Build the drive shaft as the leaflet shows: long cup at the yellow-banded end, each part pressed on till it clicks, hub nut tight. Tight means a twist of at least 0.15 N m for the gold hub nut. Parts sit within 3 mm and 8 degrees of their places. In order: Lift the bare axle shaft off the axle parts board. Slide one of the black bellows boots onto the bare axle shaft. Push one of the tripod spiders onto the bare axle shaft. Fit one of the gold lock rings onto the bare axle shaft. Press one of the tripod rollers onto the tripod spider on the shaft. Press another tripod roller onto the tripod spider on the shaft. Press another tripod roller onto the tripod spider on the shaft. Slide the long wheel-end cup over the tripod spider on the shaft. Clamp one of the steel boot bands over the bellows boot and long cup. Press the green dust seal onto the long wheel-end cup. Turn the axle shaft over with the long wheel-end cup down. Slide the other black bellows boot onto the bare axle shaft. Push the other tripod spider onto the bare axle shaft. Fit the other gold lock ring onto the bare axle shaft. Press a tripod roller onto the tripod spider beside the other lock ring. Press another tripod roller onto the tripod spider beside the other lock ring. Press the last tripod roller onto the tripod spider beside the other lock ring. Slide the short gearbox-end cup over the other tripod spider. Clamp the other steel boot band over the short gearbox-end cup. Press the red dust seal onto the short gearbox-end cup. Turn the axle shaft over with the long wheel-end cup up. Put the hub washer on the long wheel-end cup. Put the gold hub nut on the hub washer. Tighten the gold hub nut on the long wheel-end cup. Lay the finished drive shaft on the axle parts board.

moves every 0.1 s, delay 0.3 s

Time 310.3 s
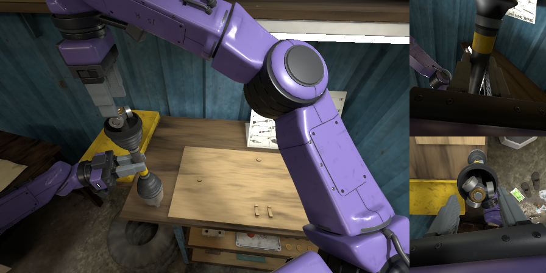C545 R454556330500600500510500400060e529534312 L458606331597499525475500597025e377584241 E477545

R500515499
R500509499
hold
hold
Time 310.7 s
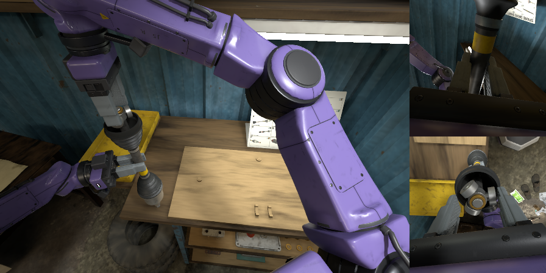C545 R454563329500600500512500401060e531537315 L458606331597499525475500597025e377584241 E477545

hold
R501499499500500500460
R501499499500500500460
R501499499500500500460
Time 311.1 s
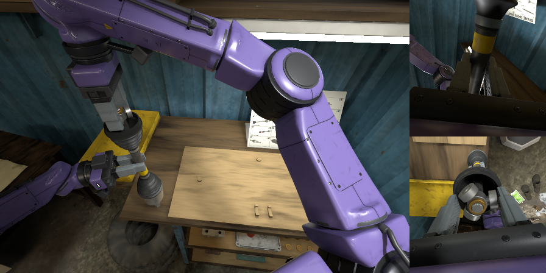C545 R454565329500600500512500401060e532538316 L458606331597499525475500597025e377584241 E477545

R501499499500500500460
R500499499500500500460
R500499499500500500460
hold
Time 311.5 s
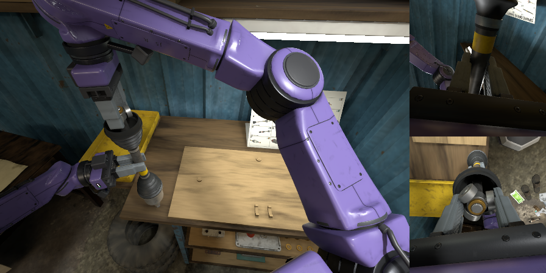C545 R454565329500600500512500401049e532538316 L458606331597499525475500597025e377584241 E477545

hold
hold
hold
hold
R501499499
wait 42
R501499499500500500513
hold
hold
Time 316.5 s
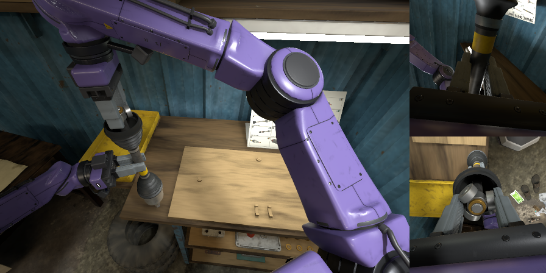C545 R454565329501600500512500401049e532538316 L458606331597499525475500597025e377584241 E477545

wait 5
R499500498
hold
hold
hold
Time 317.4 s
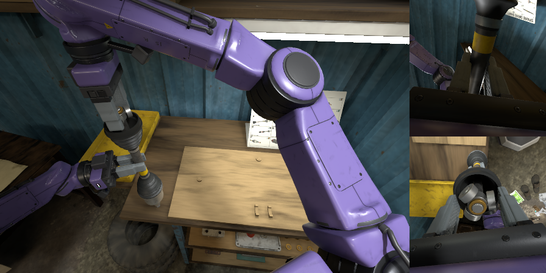C545 R454565330501600500512500401062e532538316 L458606331597499525475500597025e377584241 E477545

hold
R501495499
R502490499e498498498
R505480496e500492494
R510473492e505486492
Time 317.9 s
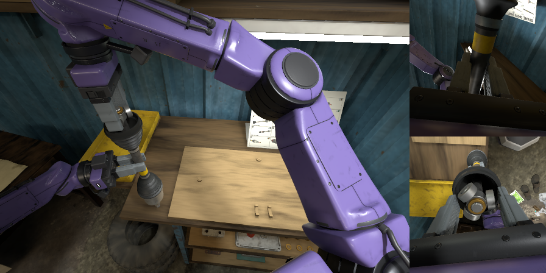C545 R453565329501600500512500401062e531538316 L458606331597499525475500597025e377584241 E477545

R521473487501501501500e520483495
R533480485502503502497e537486502
R546495492504508506500e559498513
R556510502506512510500e574512520
